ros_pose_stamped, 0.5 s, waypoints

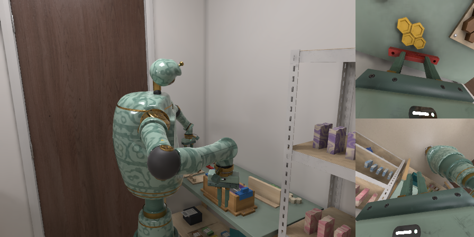R 299 -341 230, 0 0 -100, -97 24 1, 13. L 193 750 39, -2 -1 -100, -77 -63 2, 49. Base. Camera 155 -1224 747, -2 98 -21, 100 2 -2
right_pose: {position: {x: 0.2985, y: -0.3405, z: 0.2301}, orientation: {x: 0.616, y: -0.788, z: -0.003, w: 0.001}}
right_gripper: {position: 0.0130}
left_pose: {position: {x: 0.1934, y: 0.7502, z: 0.0391}, orientation: {x: 0.903, y: -0.429, z: -0.006, w: 0.006}}
left_gripper: {position: 0.0488}
base: {forward: 0.0000, left: 0.0000, turn_left: 0.000}

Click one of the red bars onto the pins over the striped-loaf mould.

right_pose: {position: {x: 0.2988, y: -0.3413, z: 0.2292}, orientation: {x: 0.612, y: -0.791, z: -0.002, w: -0.003}}
left_pose: {position: {x: 0.2018, y: 0.7226, z: 0.1403}, orientation: {x: 0.902, y: -0.432, z: -0.001, w: 0.008}}
left_gripper: {position: 0.0375}
base: {forward: 0.0000, left: -0.0001, turn_left: 0.000}
